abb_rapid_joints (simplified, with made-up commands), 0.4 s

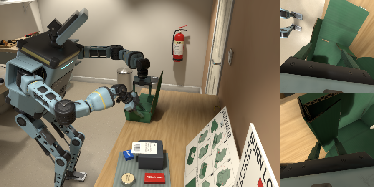R joints 97 30 -73 89 51 -62 65, 667 -96 907, 58 28 -76, -3 94 33, 45. L joints 117 17 -91 63 92 -89 -39, 622 117 920, -2 -2 -100, 100 9 -2, 96. Torso joints 404. Base. Camera 892 -1217 1605, -19 87 -45, 98 21 0
T_ROB_R: MoveAbsJ [97.0,29.9,-73.1,89.4,51.2,-61.7,64.9], v10, fine, tool0;
T_ROB_R: g_MoveTo 45.4;
T_ROB_L: MoveAbsJ [116.6,17.0,-91.0,62.6,92.1,-88.8,-39.3], v10, fine, tool0;
T_ROB_L: g_MoveTo 95.7;
Set_torso [403.7];
Set_base [0.0,0.0,0.0];

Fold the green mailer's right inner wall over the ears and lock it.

T_ROB_R: MoveAbsJ [97.1,29.8,-73.1,89.1,51.4,-61.6,64.7], v10, fine, tool0;
T_ROB_R: g_MoveTo 45.0;
T_ROB_L: MoveAbsJ [116.1,16.7,-91.1,61.6,92.0,-88.8,-39.9], v10, fine, tool0;
T_ROB_L: g_MoveTo 103.9;
Set_base [0.1,0.0,0.0];
